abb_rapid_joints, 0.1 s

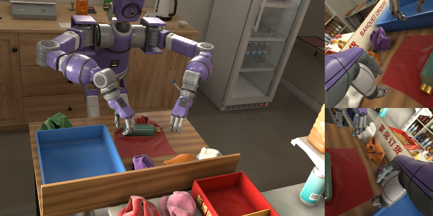R joints 127 43 -94 89 87 -52 11, 626 -129 117, 0 0 -100, 80 60 -1, 34, tips 15 21 125, 21 71 125, 4 71 125, -13 72 122. L joints 126 39 -96 84 89 -50 6, 637 105 103, 0 0 -100, -77 64 1, 32, tips 15 -23 124, 21 -71 125, 4 -71 125, -12 -71 121. Torso joints 339. Base. Camera 1686 -533 927, -75 40 -52, 38 91 16
T_ROB_R: MoveAbsJ [126.7,43.4,-94.3,88.5,86.9,-52.4,10.6], vmax, fine, tool0;
T_ROB_R: g_MoveTo 34.3;
T_ROB_R: Set_thumb [15.3,21.5,124.5];
T_ROB_R: Set_index [20.7,70.7,125.4];
T_ROB_R: Set_middle [4.0,70.8,125.1];
T_ROB_R: Set_ring [-12.5,71.7,121.9];
T_ROB_L: MoveAbsJ [125.8,38.6,-95.9,83.6,89.3,-49.9,6.2], vmax, fine, tool0;
T_ROB_L: g_MoveTo 32.3;
T_ROB_L: Set_thumb [15.0,-23.3,124.1];
T_ROB_L: Set_index [21.0,-70.5,125.1];
T_ROB_L: Set_middle [3.7,-70.7,124.9];
T_ROB_L: Set_ring [-12.3,-71.3,121.1];
Set_torso [338.7];
Set_base [0.0,0.0,0.0];

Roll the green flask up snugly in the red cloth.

T_ROB_R: MoveAbsJ [126.0,41.7,-96.2,85.7,87.9,-49.4,8.0], vmax, fine, tool0;
T_ROB_R: g_MoveTo 24.8;
T_ROB_R: Set_thumb [15.3,24.5,124.5];
T_ROB_R: Set_index [20.7,68.7,125.4];
T_ROB_R: Set_middle [3.9,69.8,125.1];
T_ROB_R: Set_ring [-12.5,71.3,122.0];
T_ROB_L: MoveAbsJ [124.4,35.7,-95.9,78.1,93.0,-48.5,-0.4], vmax, fine, tool0;
T_ROB_L: g_MoveTo 32.7;
T_ROB_L: Set_thumb [15.2,-23.1,123.7];
T_ROB_L: Set_index [21.1,-70.3,125.1];
T_ROB_L: Set_middle [3.7,-70.6,124.9];
T_ROB_L: Set_ring [-12.3,-71.2,121.2];
Set_torso [337.7];
Set_base [-0.1,0.1,0.0];
